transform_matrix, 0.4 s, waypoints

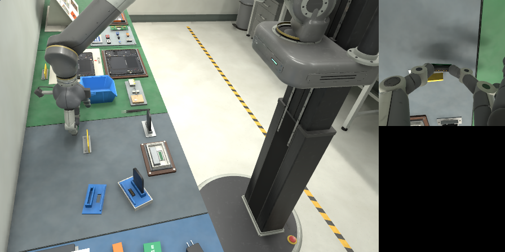R 743 -106 59, 1 0 -100, -11 -99 0, 27, tips 0 -27 175, 30 114 165, 0 23 178, -30 114 165. Base. Camera 614 763 771, -24 -73 -64, -97 23 10
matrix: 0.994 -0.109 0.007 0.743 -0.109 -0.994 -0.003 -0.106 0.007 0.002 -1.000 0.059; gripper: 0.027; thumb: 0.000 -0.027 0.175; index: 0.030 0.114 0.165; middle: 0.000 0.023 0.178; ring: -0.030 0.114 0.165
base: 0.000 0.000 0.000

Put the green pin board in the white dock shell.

matrix: 0.998 -0.055 0.002 0.647 -0.055 -0.998 -0.001 -0.056 0.002 0.001 -1.000 0.126; gripper: 0.012; thumb: 0.000 -0.026 0.175; middle: 0.000 0.020 0.177; ring: -0.030 0.115 0.165
